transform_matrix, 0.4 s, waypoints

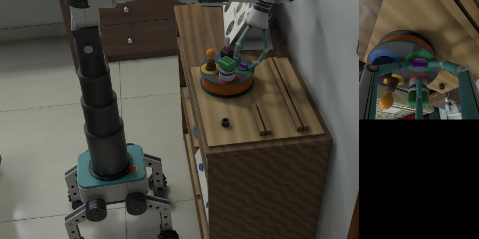R 542 -138 94, -37 -24 -90, 12 -97 21, 48, tips 0 -31 200, 27 16 200, -26 15 199. Base. Camera 113 -1674 1174, 9 76 -64, 99 -16 -5
matrix: 0.923 0.119 -0.367 0.542 0.029 -0.970 -0.241 -0.138 -0.384 0.212 -0.899 0.094; gripper: 0.048; thumb: 0.000 -0.031 0.200; index: 0.027 0.016 0.200; middle: -0.026 0.015 0.199
base: 0.000 0.000 0.000

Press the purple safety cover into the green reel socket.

matrix: 0.993 0.072 -0.088 0.502 0.066 -0.996 -0.064 -0.143 -0.093 0.058 -0.994 0.205; thumb: 0.000 -0.030 0.200; index: 0.027 0.015 0.199; middle: -0.025 0.015 0.199
